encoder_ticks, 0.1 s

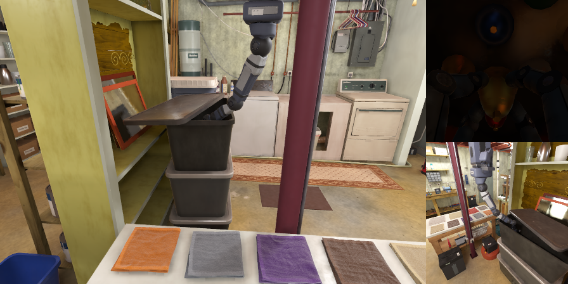R joints -59 20 45 0 -63 135, 199 331 15, 2 3 -100, 24 -97 -2, 35, tips 0 -23 147, 24 0 146, 0 28 146, -27 0 146. Torso joints 667. Base. Camera -1301 -27 677, 92 19 -35, 21 -98 0
1376,2278,2562,2050,1327,3583,35,0,-23,147,24,0,146,0,28,146,-27,0,146,667,0,0,2048

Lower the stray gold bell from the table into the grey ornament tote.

1378,2328,2445,2044,1384,3586,20,-1,-8,140,3,0,136,-1,4,135,-4,0,134,667,0,0,2048
